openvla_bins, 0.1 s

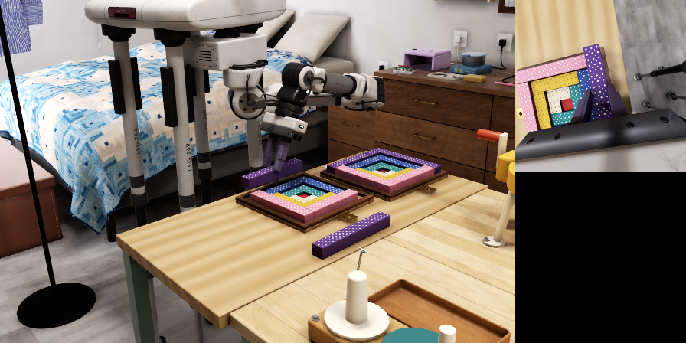R 38 -18 1342, -28 96 6, -65 -24 72, 29. Camera 1391, -4 -94 -35

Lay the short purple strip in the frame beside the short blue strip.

129 134 130 128 128 128 0
